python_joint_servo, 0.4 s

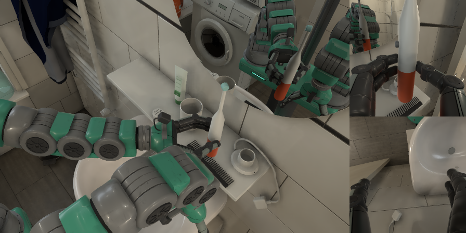R joints 1 6 -1 15 2 34 -91, 559 -214 1161, 0 0 -100, 0 100 0, 126, tips 0 -75 146, 12 74 147, -12 74 147. L joints -34 1 9 26 -5 -6 76, 676 -144 1366, 82 -57 -1, -57 -82 0, 23, tips 0 19 144, 12 -21 146, -12 -21 146. Camera 369 -391 1929, 38 49 -79, 80 -60 1
right.servo_j([0.024, 0.103, -0.015, 0.269, 0.028, 0.585, -1.580])
right.gripper.move(0.126)
right.move_thumb(0.000, -0.075, 0.146)
right.move_index(0.012, 0.074, 0.147)
right.move_middle(-0.012, 0.074, 0.147)
left.servo_j([-0.599, 0.024, 0.163, 0.457, -0.092, -0.105, 1.334])
left.gripper.move(0.023)
left.move_thumb(0.000, 0.019, 0.144)
left.move_index(0.012, -0.021, 0.146)
left.move_middle(-0.012, -0.021, 0.146)

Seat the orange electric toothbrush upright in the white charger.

right.servo_j([0.024, 0.103, -0.015, 0.269, 0.028, 0.586, -1.581])
left.servo_j([-0.812, 0.083, 0.330, 0.361, -0.326, -0.051, 1.255])
left.gripper.move(0.008)
left.move_thumb(0.000, -0.019, 0.120)
left.move_index(0.012, 0.013, 0.129)
left.move_middle(-0.012, 0.012, 0.130)
